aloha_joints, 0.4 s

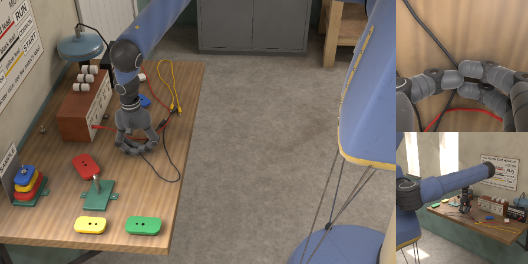R joints 97 5 -112 85 -70 9 160, 775 126 2, -1 0 -100, 99 17 -1, 0, tips 0 -10 159, 15 5 160, -15 5 160. Torso joints 627. Base. Camera 232 1197 1057, 23 -73 -64, -96 -27 -4
[1.688, 0.092, -1.951, 1.478, -1.216, 0.159, 2.795, 0.00, 0.000, -0.010, 0.159, 0.015, 0.005, 0.160, -0.015, 0.005, 0.160, 0.627, 0.000, 0.000, 0.000]

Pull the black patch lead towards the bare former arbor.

[1.695, 0.094, -1.944, 1.483, -1.223, 0.163, 2.797, 0.00, 0.000, 0.008, 0.147, 0.015, -0.009, 0.152, -0.015, -0.008, 0.152, 0.627, 0.000, 0.000, 0.000]
